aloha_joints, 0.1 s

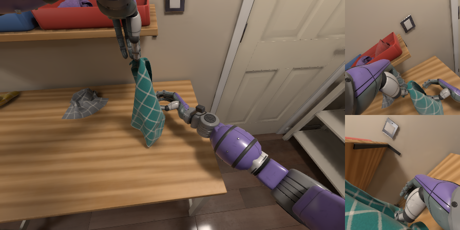R joints 50 26 -42 85 133 -11 -7, 579 19 935, 13 99 0, 99 -13 0, 41, tips 15 19 124, 21 75 125, 4 75 125, -12 75 121. L joints 134 30 -87 106 72 -93 82, 526 49 1152, 2 0 -100, -99 -14 -2, 0, tips 15 -38 125, 20 -52 126, 4 -46 123, -12 -47 122. Torso joints 439. Base. Head -6 49. Camera 161 -8 1320, 66 -7 -75, -10 -99 0
[2.341, 0.517, -1.514, 1.849, 1.250, -1.630, 1.432, 0.00, 0.015, -0.038, 0.125, 0.020, -0.052, 0.126, 0.004, -0.046, 0.123, -0.012, -0.047, 0.122, 0.875, 0.451, -0.741, 1.487, 2.315, -0.193, -0.130, 0.43, 0.015, 0.019, 0.124, 0.021, 0.075, 0.125, 0.004, 0.075, 0.125, -0.012, 0.075, 0.121, 0.439, 0.000, 0.000, 0.000, -0.101, 0.850]

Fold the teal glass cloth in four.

[2.341, 0.517, -1.514, 1.849, 1.250, -1.630, 1.433, 0.00, 0.018, -0.070, 0.110, 0.019, -0.031, 0.117, 0.005, -0.042, 0.121, -0.012, -0.047, 0.122, 0.874, 0.451, -0.741, 1.488, 2.315, -0.193, -0.130, 0.43, 0.015, 0.019, 0.124, 0.021, 0.075, 0.125, 0.004, 0.075, 0.125, -0.012, 0.075, 0.121, 0.439, 0.000, 0.000, 0.000, -0.100, 0.848]
